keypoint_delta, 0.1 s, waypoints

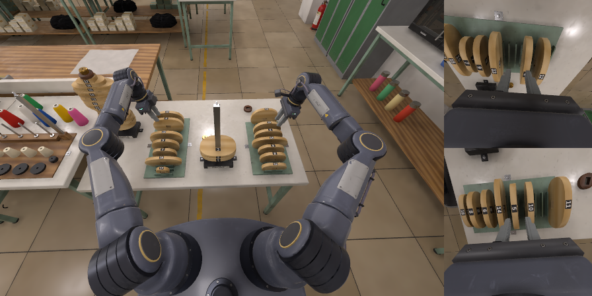R 277 629 587, -26 97 -1, -3 0 100, 31. L -326 633 623, 25 97 2, -3 -1 100, 31. Base. Camera 788, 0 83 56, 100 0 0

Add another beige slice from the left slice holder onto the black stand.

R500502502499499500499499500 L500502503501500500501500500 B511500500
